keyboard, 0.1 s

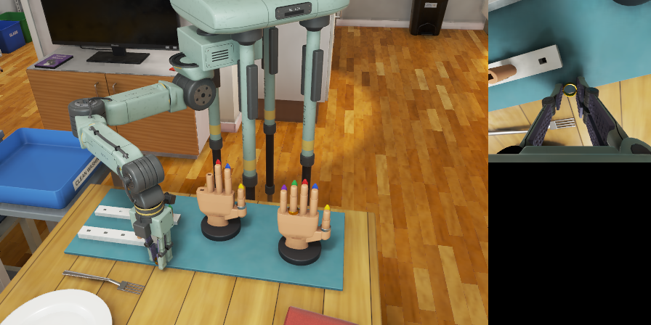R -232 786 779, 0 100 0, 89 0 -45, 23. Base. Camera 1622, -2 55 83, 100 3 0

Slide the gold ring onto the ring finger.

> r4 q1 x23
